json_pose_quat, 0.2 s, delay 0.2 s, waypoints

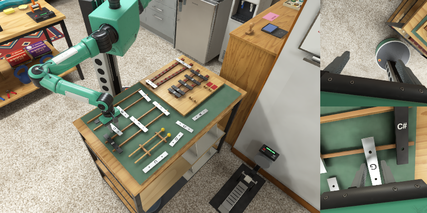R 298 -630 30, 11 -6 -99, -43 -90 1, 34. L 403 396 311, 0 0 -100, 0 -100 0, 110. Base. Camera 788 -1220 1054, -22 62 -76, 94 33 0
{"right": {"position": [0.298, -0.630, 0.030], "rotation": [0.019, 0.974, -0.219, 0.059], "gripper": 0.034}, "left": {"position": [0.403, 0.396, 0.311], "rotation": [0.001, -1.000, 0.000, 0.001], "gripper": 0.110}, "base": [0.000, 0.000, 0.000]}

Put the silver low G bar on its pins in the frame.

{"right": {"gripper": 0.015}, "left": {"position": [0.403, 0.396, 0.310], "rotation": [0.000, -1.000, 0.000, 0.001]}}
